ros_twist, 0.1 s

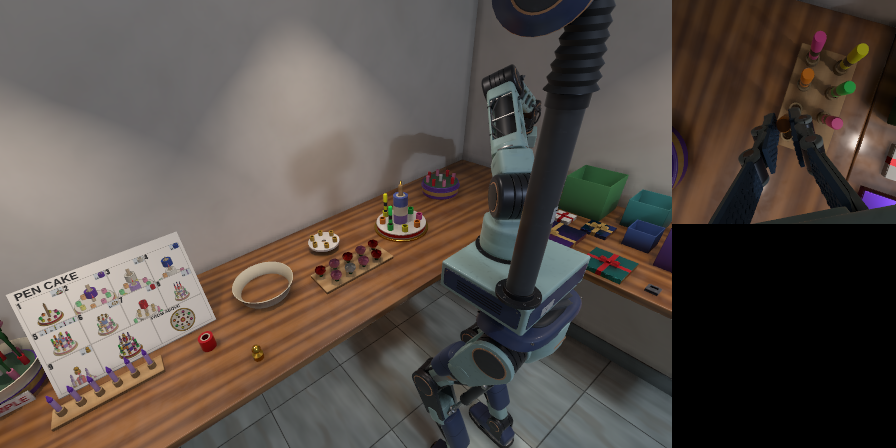R 365 -622 151, 15 -28 -95, -86 -52 2, 15. Base. Camera -317 709 773, 73 -44 -53, -57 -82 -11

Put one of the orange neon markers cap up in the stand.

twist: {linear: {x: 0.100, y: 0.207, z: 0.052}, angular: {x: 0.03, y: 0.01, z: 0.24}}
gripper: {position: 0.006}
cmd_vel: {linear: {x: 0.000, y: 0.000}, angular: {z: 0.00}}
